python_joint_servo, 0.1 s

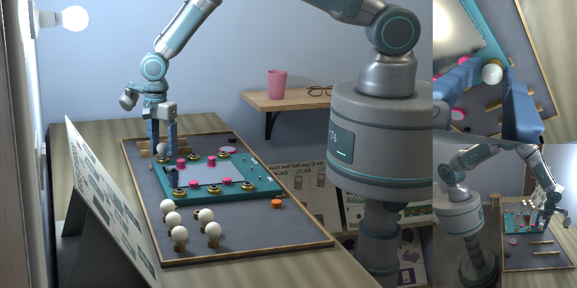R joints 18 61 82 0 38 120, 637 -201 64, 0 0 -100, 67 -74 0, 45. Torso joints 356. Base. Camera 949 1399 663, -28 -90 -34, -96 29 1
arm.servo_j([0.320, 1.058, 1.423, -0.001, 0.655, 2.092])
arm.gripper.move(0.045)
torso.move(0.356)
base.move(0.000, 0.000, 0.000)

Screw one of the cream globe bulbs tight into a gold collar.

arm.servo_j([0.306, 1.064, 1.407, 0.000, 0.667, 1.652])
